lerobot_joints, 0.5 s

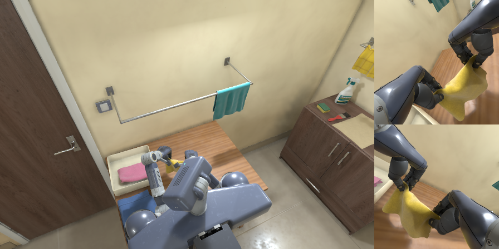R joints 30 23 -56 125 -13 -99 41, 466 -156 988, 24 -1 -97, 93 -29 23, 5, tips 17 27 124, 21 47 125, 3 46 125, -12 46 122, -28 86 110. L joints -40 41 29 89 13 -87 -35, 536 -62 985, 9 -21 -97, -63 74 -22, 3, tips 16 -29 124, 21 -47 125, 3 -48 126, -13 -47 121, -28 -88 110. Torso joints 598. Base. Camera -273 180 2159, 63 -29 -72, -41 -91 0
{"right_j1.pos": 30.4, "right_j2.pos": 23.2, "right_j3.pos": -55.6, "right_j4.pos": 124.8, "right_j5.pos": -13.2, "right_j6.pos": -98.6, "right_j7.pos": 41.1, "right_grip.pos": 5, "right_thumb_x.pos": 17.3, "right_thumb_y.pos": 26.8, "right_thumb_z.pos": 124.2, "right_index_x.pos": 21.1, "right_index_y.pos": 47.1, "right_index_z.pos": 124.6, "right_middle_x.pos": 2.8, "right_middle_y.pos": 45.9, "right_middle_z.pos": 125.1, "right_ring_x.pos": -12.1, "right_ring_y.pos": 46.4, "right_ring_z.pos": 121.9, "right_little_x.pos": -27.9, "right_little_y.pos": 85.6, "right_little_z.pos": 109.7, "left_j1.pos": -39.6, "left_j2.pos": 40.9, "left_j3.pos": 29.2, "left_j4.pos": 88.6, "left_j5.pos": 13.5, "left_j6.pos": -86.8, "left_j7.pos": -34.7, "left_grip.pos": 3, "left_thumb_x.pos": 15.5, "left_thumb_y.pos": -29.1, "left_thumb_z.pos": 124.1, "left_index_x.pos": 21.4, "left_index_y.pos": -47.1, "left_index_z.pos": 124.6, "left_middle_x.pos": 3.3, "left_middle_y.pos": -47.6, "left_middle_z.pos": 125.7, "left_ring_x.pos": -12.6, "left_ring_y.pos": -46.8, "left_ring_z.pos": 121.4, "left_little_x.pos": -27.9, "left_little_y.pos": -88.3, "left_little_z.pos": 109.5, "t1.pos": 597.7, "forward.pos": 0.0, "left.pos": 0.0, "turn_left.pos": 0.0}

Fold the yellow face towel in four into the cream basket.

{"right_j1.pos": 19.8, "right_j2.pos": 30.0, "right_j3.pos": -57.0, "right_j4.pos": 116.6, "right_j5.pos": -13.5, "right_j6.pos": -93.3, "right_j7.pos": 45.7, "right_grip.pos": 0, "right_thumb_x.pos": 19.4, "right_thumb_y.pos": 63.6, "right_thumb_z.pos": 108.1, "right_index_x.pos": 18.2, "right_index_y.pos": 27.1, "right_index_z.pos": 114.4, "right_middle_x.pos": 5.2, "right_middle_y.pos": 37.2, "right_middle_z.pos": 119.7, "right_ring_x.pos": -12.1, "right_ring_y.pos": 46.5, "right_ring_z.pos": 122.0, "right_little_x.pos": -27.8, "right_little_y.pos": 85.7, "right_little_z.pos": 109.7, "left_j1.pos": -34.8, "left_j2.pos": 36.1, "left_j3.pos": 33.5, "left_j4.pos": 97.3, "left_j5.pos": 15.9, "left_j6.pos": -86.8, "left_j7.pos": -36.6, "left_grip.pos": 0, "left_thumb_x.pos": 19.5, "left_thumb_y.pos": -67.1, "left_thumb_z.pos": 107.3, "left_index_x.pos": 18.3, "left_index_y.pos": -27.4, "left_index_z.pos": 114.1, "left_middle_x.pos": 5.1, "left_middle_y.pos": -36.8, "left_middle_z.pos": 119.1, "left_ring_x.pos": -12.5, "left_ring_y.pos": -46.9, "left_ring_z.pos": 121.7, "left_little_x.pos": -27.7, "left_little_y.pos": -89.0, "left_little_z.pos": 109.6, "t1.pos": 598.2, "forward.pos": 0.0, "left.pos": 0.0, "turn_left.pos": 0.0}
